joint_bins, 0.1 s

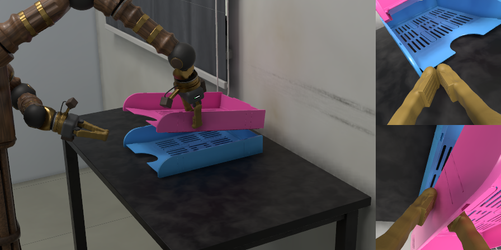R joints 126 9 -25 77 44 -47 -53, 573 -397 898, 24 18 -95, -5 98 18, 7. L joints 39 4 90 107 -29 75 74, 388 -155 813, 84 -44 -32, -47 -88 0, 0. Torso joints 341. Camera -156 -1837 1501, 41 84 -36, 89 -45 -3

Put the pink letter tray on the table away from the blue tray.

128 129 129 129 129 129 127 1 128 128 128 129 128 129 128 0 128
